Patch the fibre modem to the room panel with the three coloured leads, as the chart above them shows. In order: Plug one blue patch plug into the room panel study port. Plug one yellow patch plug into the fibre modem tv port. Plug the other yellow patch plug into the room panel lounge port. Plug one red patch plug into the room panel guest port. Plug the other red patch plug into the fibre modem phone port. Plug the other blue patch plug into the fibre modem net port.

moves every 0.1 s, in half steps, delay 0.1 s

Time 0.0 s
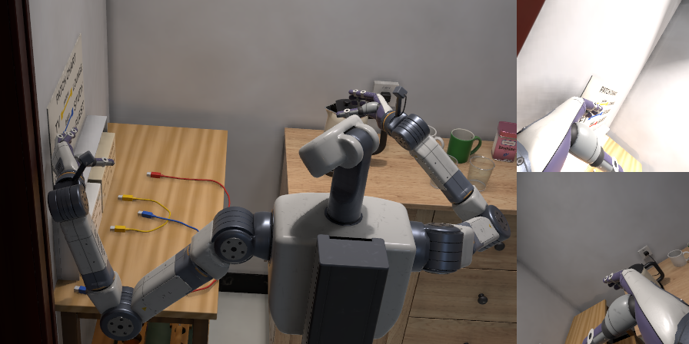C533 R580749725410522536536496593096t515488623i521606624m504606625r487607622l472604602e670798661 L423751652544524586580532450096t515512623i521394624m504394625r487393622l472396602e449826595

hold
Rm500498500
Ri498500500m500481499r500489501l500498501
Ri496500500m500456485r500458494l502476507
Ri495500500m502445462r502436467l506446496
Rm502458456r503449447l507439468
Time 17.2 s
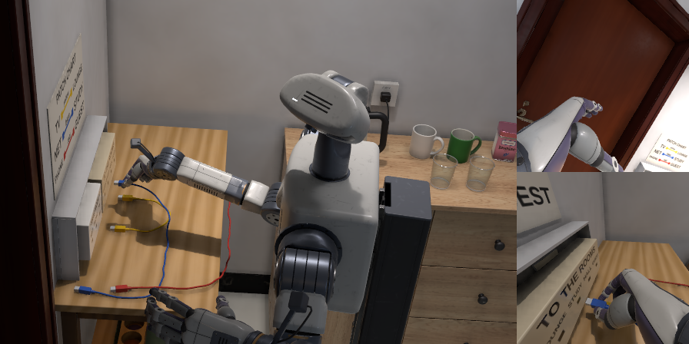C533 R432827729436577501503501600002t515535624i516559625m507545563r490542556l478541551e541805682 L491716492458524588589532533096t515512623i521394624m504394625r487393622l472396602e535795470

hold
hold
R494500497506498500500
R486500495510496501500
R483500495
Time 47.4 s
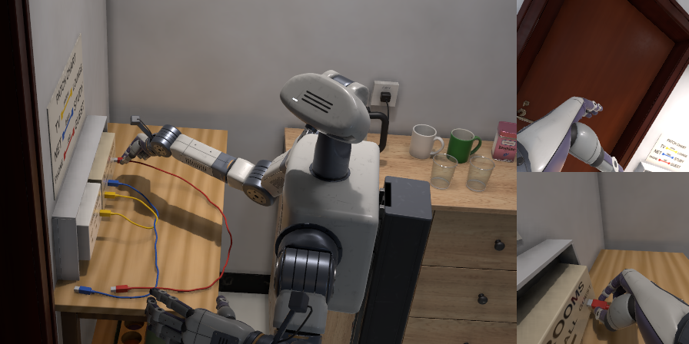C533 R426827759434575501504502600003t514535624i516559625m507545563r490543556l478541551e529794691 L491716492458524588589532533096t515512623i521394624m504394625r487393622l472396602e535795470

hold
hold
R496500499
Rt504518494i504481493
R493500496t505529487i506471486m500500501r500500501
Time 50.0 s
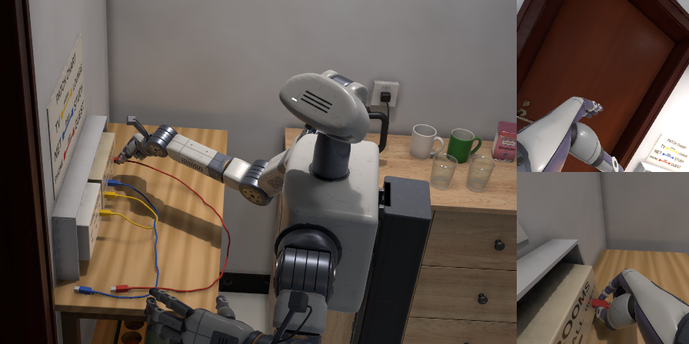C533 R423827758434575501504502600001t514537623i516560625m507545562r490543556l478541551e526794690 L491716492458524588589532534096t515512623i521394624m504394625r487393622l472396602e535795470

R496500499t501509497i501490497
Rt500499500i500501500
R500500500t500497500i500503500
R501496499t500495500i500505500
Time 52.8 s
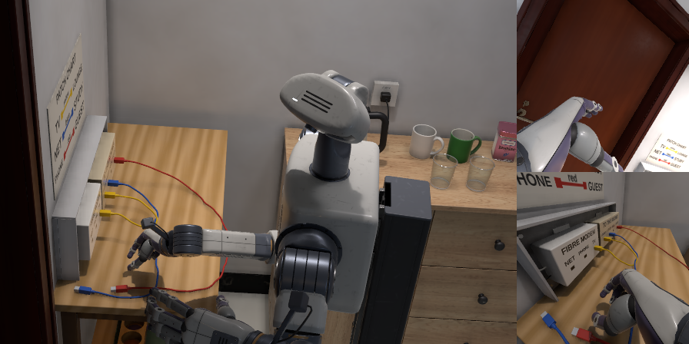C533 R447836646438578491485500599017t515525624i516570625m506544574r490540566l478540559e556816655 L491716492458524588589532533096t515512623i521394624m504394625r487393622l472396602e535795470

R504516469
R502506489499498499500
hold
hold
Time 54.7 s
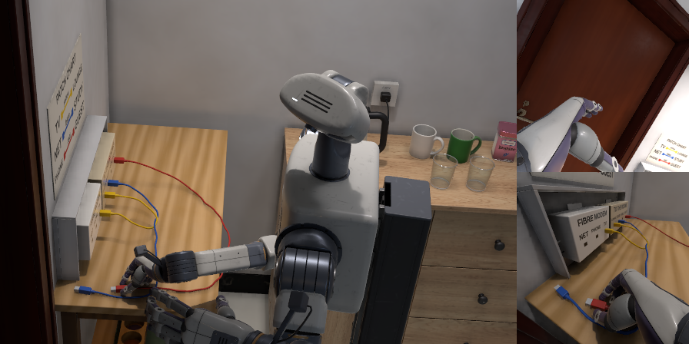C533 R443846640439579489482500598007t515531625i515562626m506544574r490540566l479539559e552816656 L491716492458524588589532533096t515512623i521394624m504394625r487393622l472396602e535795470

Rt500506500i501493500
Rt500504500i501496500
Rt500507498i501491497r500500499l500500499
R499498501t501513495i502485494m500500497r500500497l500500497
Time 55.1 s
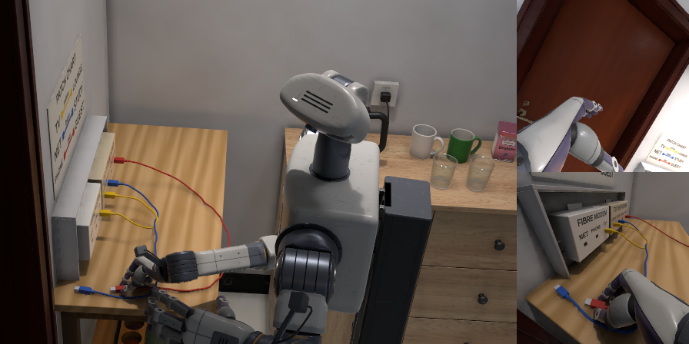C533 R443846640439579489482500598003t515533625i516559627m506544574r490540566l479539559e552816656 L491716492458524588589532533096t515512623i521394624m504394625r487393622l472396602e535795470

R497486509500502500500t502519493i503481492
R495470520500504500500t502516494i503485494m500500497r500500497l501501497
R490464543500506500500t501511497i502491497m500500497r500500497l501501498
R487464564500510500500t501509497i501493497m500500497r500500497l501501498
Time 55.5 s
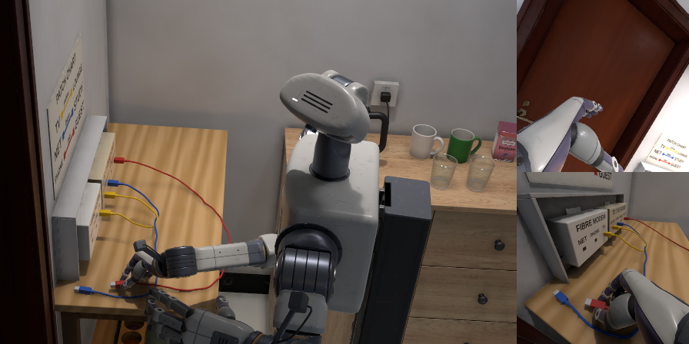C533 R442841644439579490484500599003t515533624i516558626m506544570r490540562l479540556e551816657 L491716492458524588589532533096t515512623i521394624m504394625r487393622l472396602e535795470

R486466574500512500500m500500497r500500497l500500498e484492529
R486466577500514500500t501508498m500500497r500500497l500500498e483492530
R485466578500514500500m500500497l500500498e481490529
R485466578500514500500e481490526
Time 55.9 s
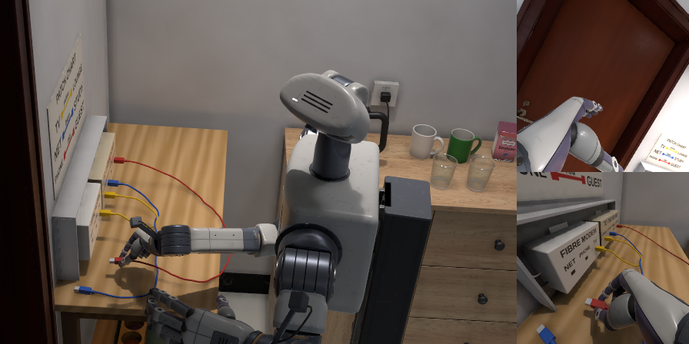C533 R439835659439579495493500600003t515533624i516559625m506544567r490540559l479540553e548814663 L491716492458524588589532533096t515512623i521394624m504394625r487393622l472396602e535795470

R485464578501514499500m500500497r500501499l500501498
R484466576501514499500
R484472561500510500500
R480480545500508500500i501492498m500501499r499501499
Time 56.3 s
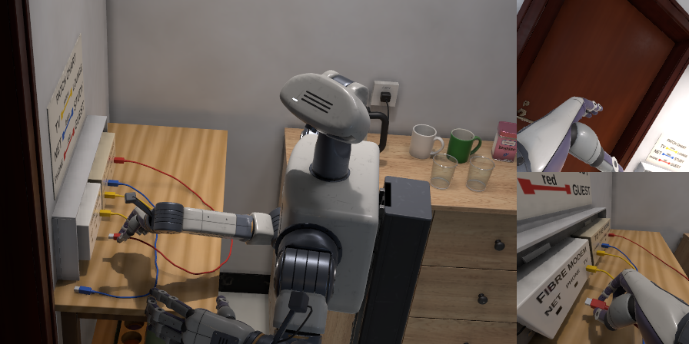C533 R436828674439579501501500600003t515533625i516559625m506544564r491541558l478541551e544812667 L491716492458524588589532533096t515512623i521394624m504394625r487393622l472396602e535795470

R477490525
R475494509
R483500501r500502499
R493500499501500501500
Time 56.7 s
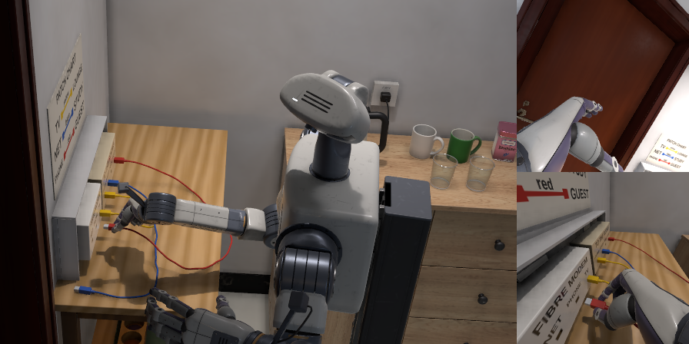C533 R432827677439579502504500600004t515533624i516559626m507545563r490542557l478541551e539811667 L491716492458524588589532533096t515512623i521394624m504394625r487393622l472396602e535795470

hold
hold
hold
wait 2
R494500500500498500500
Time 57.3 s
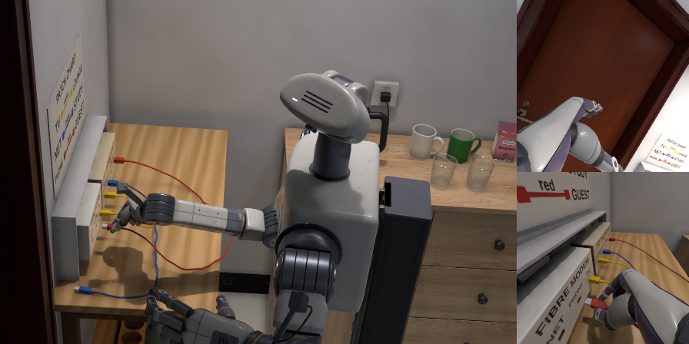C533 R432827677439579503504499600004t515533624i516559626m507545563r490543557l478541551e539811667 L491716492458524588589532533096t515512623i521394624m504394625r487393622l472396602e535795470

R487500502500496500500e490494510
R485500502500496500500
R486500501
R489500498
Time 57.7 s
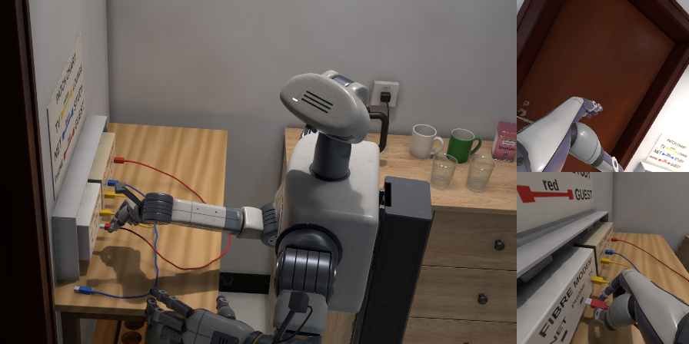C533 R429827678439579501502499600004t515533624i516559626m507545563r490543557l478541551e538810668 L491716492458524588589532533096t515512623i521394624m504394625r487393622l472396602e535795470

R491500497
R493500499
R492500500
R490500499
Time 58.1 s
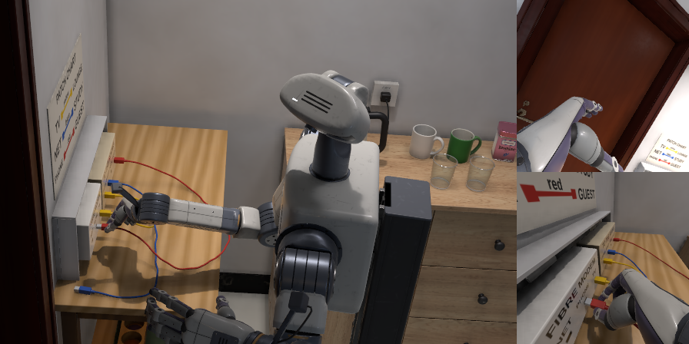C533 R428827677438579501501500600004t515533624i516559626m507545563r490543557l478541551e536810668 L491716492458524588589532533096t515512623i521394624m504394625r487393622l472396602e535795470

R490500499
R493498499
Rt502510497i502490497
R496500499t502512496i502488496
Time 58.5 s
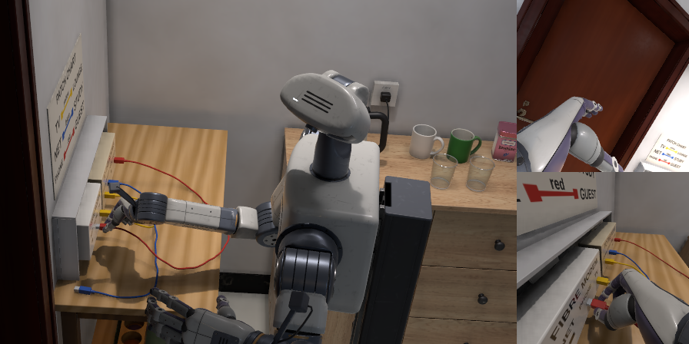C533 R427827677439579501501499600004t515533624i516559626m507545563r490543557l478541551e535810667 L491716492458524588589532533096t515512623i521394624m504394625r487393622l472396602e535795470

Rt502514496i502486495
Rt503515495i503484494r500500499
R494500497t504524490i505475489r499500500
R491500495t506535483i508465481
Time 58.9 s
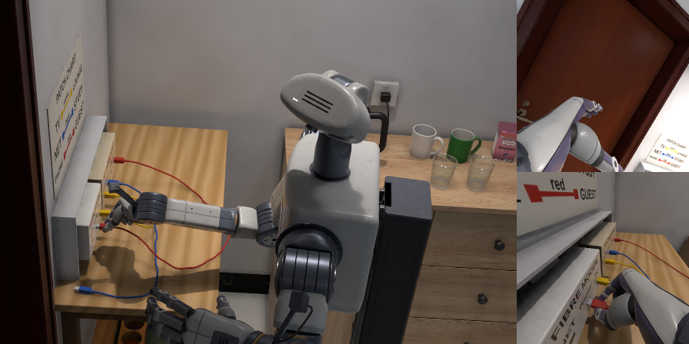C533 R426827677439579501502499600003t515534624i516559626m507545563r490543556l478541551e535810667 L491716492458524588589532533096t515512623i521394624m504394625r487393622l472396602e535795470

R488500492t506535482i508464480
R484502491r500500499
R483502489
R481502488
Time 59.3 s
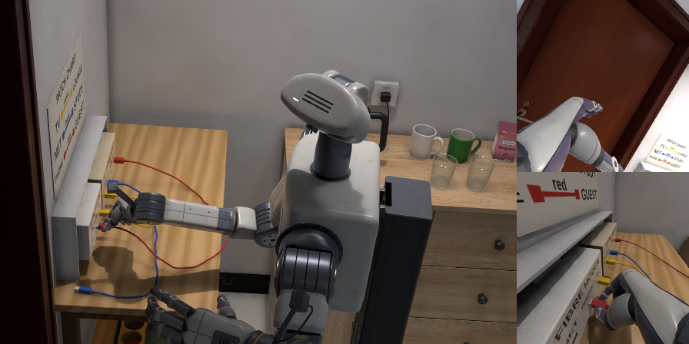C533 R425827677439579502502499600001t515536623i516559626m507545563r489543556l478541551e533810666 L492716492458524588589532533096t515512623i521394624m504394625r487393622l472396602e535795470

R478502488
R475502488
R474502490
R476502491
